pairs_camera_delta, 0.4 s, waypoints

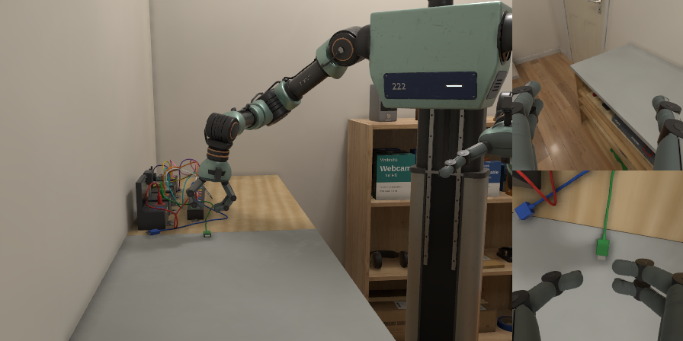R -131 110 1419, -18 96 24, 94 10 32, 30, tips 0 -24 130, 12 23 131, -12 23 131. L 390 7 847, -52 54 -66, -82 -9 57, 126, tips 0 75 145, 12 -74 147, -12 -74 147. Base. Camera 1228, -1 -99 -17

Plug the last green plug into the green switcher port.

R: position x=-7 y=+50 z=+17 rotation rx=-10.5 ry=+10.5 rz=-10.3 thumb thumb_x=+0 thumb_y=+0 thumb_z=+0 index index_x=+0 index_y=+0 index_z=+0 middle middle_x=+0 middle_y=+0 middle_z=+0 | L: position x=+0 y=+0 z=+0 | base forward=+0 left=+0 turn_left=+0.0
